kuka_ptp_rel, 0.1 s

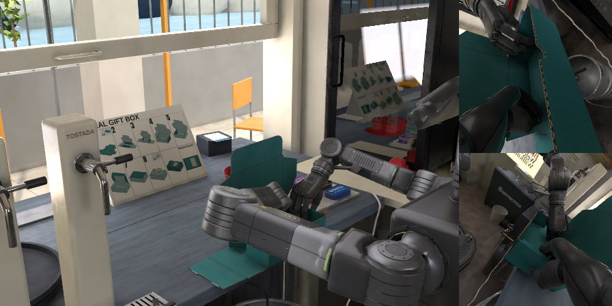R joints 66 37 -47 61 104 -91 -73, 541 -221 43, 0 16 -99, -3 99 16, 4, tips 16 43 122, 22 62 124, 5 62 124, -12 62 121, -27 64 109. L joints 97 14 -110 85 56 -45 20, 579 -27 23, 43 27 -86, -48 88 4, 0, tips 13 -40 125, 21 -53 125, 3 -50 124, -10 -43 56, -22 -41 51. Torso joints 379. Base. Camera -378 930 729, 70 -64 -31, -68 -73 -2

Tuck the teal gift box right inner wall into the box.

R: PTP_REL {A1 0.85, A2 -0.18, A3 -1.22, A4 0.86, A5 -2.05, A6 -0.18, A7 1.17}
R: GRIP(0.1)
